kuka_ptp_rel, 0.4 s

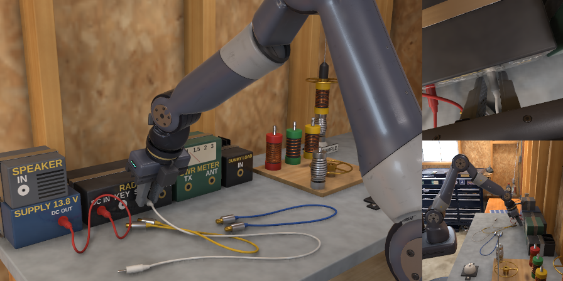R joints 10 35 88 -9 29 18, 602 -112 899, 45 -16 -88, -35 -94 -1, 19. Torso joints 433. Camera 41 582 1256, 49 -83 -26, -86 -51 0

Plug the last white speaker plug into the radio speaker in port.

PTP_REL {A1 -0.10, A2 -0.53, A3 0.41, A4 -0.46, A5 0.08, A6 0.44}
GRIP(26.5)
